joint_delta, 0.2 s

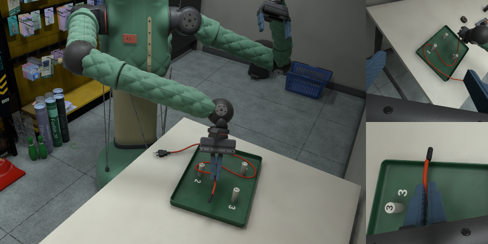R joints 96 2 -104 71 -120 75 90, 975 185 107, 62 -14 -77, -23 -97 0, 5. L joints 22 65 32 136 80 -99 -137, 529 503 419, 80 -14 -58, 1 -97 25, 110. Torso joints 580. Camera 1735 -108 850, -81 19 -56, 18 98 7

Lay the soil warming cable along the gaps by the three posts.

R488447506440503489477495
